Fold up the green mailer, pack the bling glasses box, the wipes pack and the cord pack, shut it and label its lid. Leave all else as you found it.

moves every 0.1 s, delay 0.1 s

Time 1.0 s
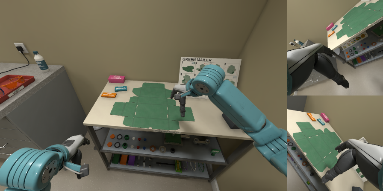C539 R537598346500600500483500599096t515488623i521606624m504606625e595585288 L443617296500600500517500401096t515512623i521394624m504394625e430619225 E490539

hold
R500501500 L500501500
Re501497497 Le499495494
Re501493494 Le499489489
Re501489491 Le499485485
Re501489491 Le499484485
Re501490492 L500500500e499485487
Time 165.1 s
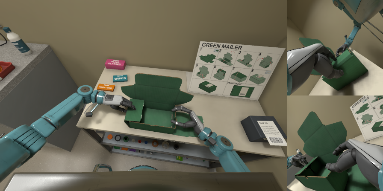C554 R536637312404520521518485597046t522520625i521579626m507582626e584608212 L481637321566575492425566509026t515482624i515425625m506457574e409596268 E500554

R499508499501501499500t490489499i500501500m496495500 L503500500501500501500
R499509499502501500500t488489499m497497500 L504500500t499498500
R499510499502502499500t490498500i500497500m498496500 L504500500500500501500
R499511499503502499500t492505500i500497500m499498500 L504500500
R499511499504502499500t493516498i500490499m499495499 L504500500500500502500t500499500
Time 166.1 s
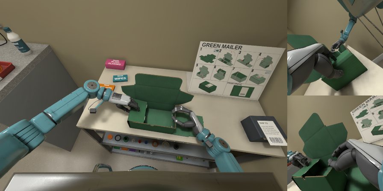C554 R536638313406519526522477595021t524535621i521567624m506576625e578610212 L486639321544590493411544514024t516481624i515428625m506457573e408592273 E500554

Rt492488503i500506501m498499500 L504508500503500518500t500493499i501504500e497488512
Rt492488502i500505501 L504507500503500518500
Rt492488502m498500500 L502506500502500517500t500493499i500503500m500500499
Ri500503501 L501505500502500517500t500493499i500504499
Rt492488501 L501505500503500517500t501493499i500506499m500500499
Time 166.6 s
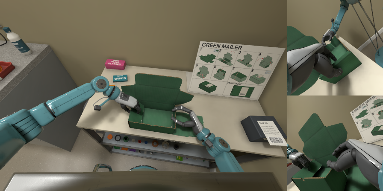C554 R536638313405519526522477595029t524531623i521574625m506576625e579610212 L486642321513599497402513516015t515474623i516432624m506457571e408586279 E500554

L501504500503500516500t501493499i501507499m500500499
L501504501502500515500t501493499i501507499m500500498
Rt491489502i500501500 L500503501501500510500t501492499i501507499
Rt491489502 Lt500491498i500507498
Lt500490498i500508498
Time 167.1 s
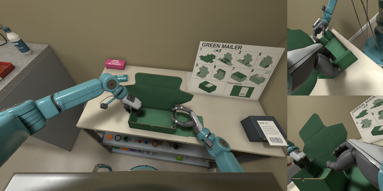C554 R536638313405519526522477595033t524528623i521576626m505576625e579610212 L485644321492600501402492516006t516469623i516439624m506456568e411583283 E500554

Lt501489498i501509498m500500499
Rt491490501 Lt501488497i501509498
Lt501486496i501509498m500500499
Lt502484495i502510497m500500499
Lt502484495i502511496m500500499
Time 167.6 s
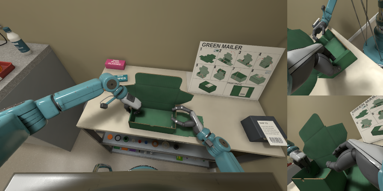C554 R536638313405519526522477595033t524528624i521576626m505576625e579610212 L485643321492600501402492516002t516466623i516443624m506456567e411583283 E500554

Lt502483494i502512495m500499498
Lt502484495i501511496m500499498
Lt502488497i501507498m500499497
L502501500500500499500t501489497i501506498
L501501500500500496500t502481493i502514494m500500499
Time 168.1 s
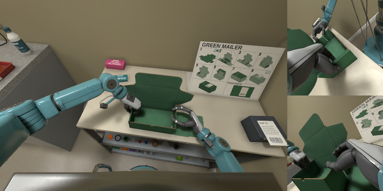C554 R536638313405519526522477595033t524528624i521576626m505576625e579610212 L485643321492600501402492516002t516465624i516443624m507455564e411583283 E500554

L500500501499499492500t503478491i503517492
L499500502498498490500t503478491
L499500502498498489500t503477491i503518492m500500499
L499500502499498489500
L499500502499498490500t503479492
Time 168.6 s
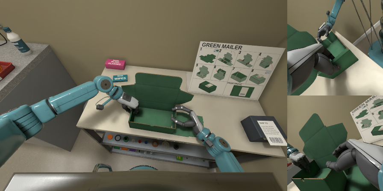C554 R536638313405519526522477595033t524528624i521576626m505576625e579610212 L484643321508600499401508513000t516463623i516443624m507455563e407586279 E500554

L500504501500499495500i504519492
R499510497 L501508501500500501500
L502512500500500505500i501520491
L502515498500500506500i495520490
L502518498500501506500t500479491i495517491
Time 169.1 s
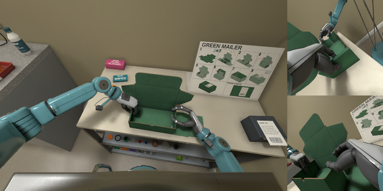C554 R536638314406519526522477595033t524528624i521576626m505576625e579610213 L484644322507600500401507512000t518463623i519445624m507454561e408586280 E500554

L502521498500501506500
L501523498500500505500
L501524498499500504500
hold
hold
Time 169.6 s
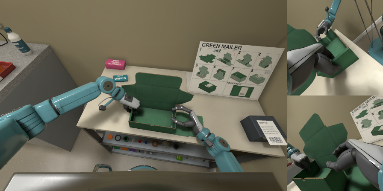C554 R536638314405519526522477595034t524528624i521576626m505577625e579610213 L485646323501600502401501512000t517466624i518448622m507455558e410586282 E500554

hold
L498520498
hold
hold
L497518498t501480493i501511495m500500503
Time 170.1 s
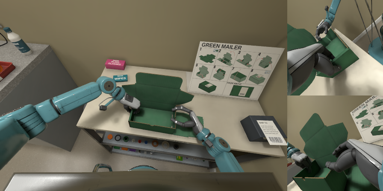C554 R536638313405519526522477595036t525526624i521576626m505577625e579610213 L485646323500600502401500512000t517466624i518448622m507455558e410586282 E500554

L497516498t500492498i500504498m500500502
L498509498t500501500i501500500m500500501
L498501498t500501500i500499500e496497501
L498497498t500501499i500498500
L498494499t501502500i500498500
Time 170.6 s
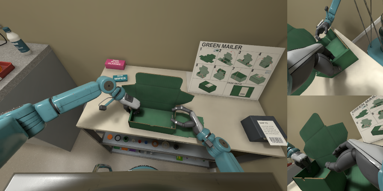C554 R536637313405519526522477595037t525524624i521576626m506576625e579610212 L485645321500600500401500513004t516469624i517445622m507455559e409584281 E500554

L499488501499500496500t500506500i500494501m500501503
L498484501499500492500t500511500i499483502m500501505
L496479501498500487500t499510500i498482502m500502510
L493476500498500483500i498489502m500501507
L485481502498500481500t499503501i499496501m500500506
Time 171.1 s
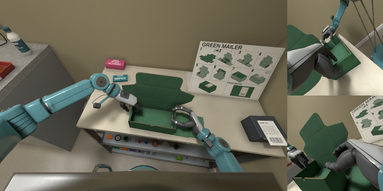C554 R536637313405519526522477595037t525524624i521576626m506576625e579610212 L484635321517599498402517512023t516480624i516427625m507457568e403584278 E500554

L478490504497500482500m500499506
L483496504498500488500
hold
L500501501
hold
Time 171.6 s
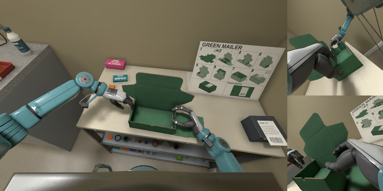C554 R536637313405519526522477595037t525524624i521576626m506576625e579610212 L478632322534594496407535512025t515481625i516426625m507456574e399586273 E500554

hold
hold
hold
L501501500
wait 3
L500507502
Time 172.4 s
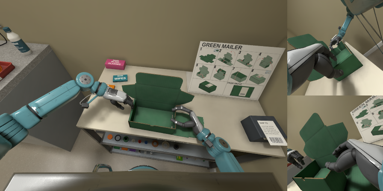C554 R536637313405519526522477595037t525524624i521576626m506576625e579610212 L478632322534594496407534512025t515481625i516426625m507456574e399586273 E500554

L499514502
L499517502
L499516501
L499515501
L498517500
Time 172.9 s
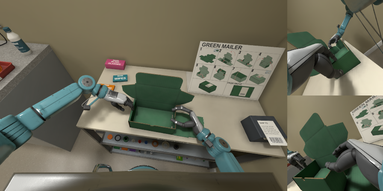C554 R536638313405519526522477595037t525524624i521576626m506576625e579610212 L478638322535594496407535512026t515481625i516425625m507456574e402588273 E500554

L498519500
L499520500
Li500509500
Li500511500
Li500511499
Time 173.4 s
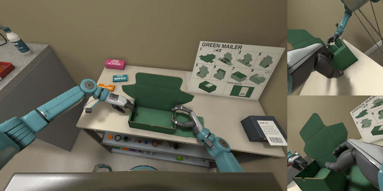C554 R536637313405519526522477595037t525524624i521576626m506576625e578610212 L478642322535594496407535512029t515481625i515419626m507456574e403590272 E500554

Li500512499
Li501513499
R498508499 L497497502i501514499
R496507499 L497492502i502515498
R495506500 L497493501
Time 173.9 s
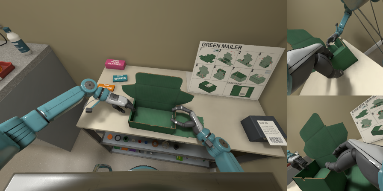C554 R535637313405519526522478595037t525524624i521576626m506576625e578610212 L478642322534594496407534512026t515481625i515425626m507456574e402589272 E500554

R495504500 L498496501i501509498
R496498500
R498492499500500499500 Li500504499
R502483497502497496500 Li500502500
R506476496503495494500t497497500i500501500m500501501 Li500498500
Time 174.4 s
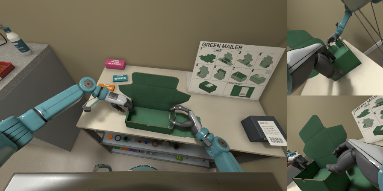C554 R534635312406521526521478595042t516519625i521576626m504576625e581608210 L477640322534594496407534512021t515481625i516434624m507456574e402588272 E500554

R508480496505492490500e533488503 Li499493501
R508488497506490487500 Li499493501
R509493499506489486500
R509495499506489487500
R509497498506489486500 Li500499500
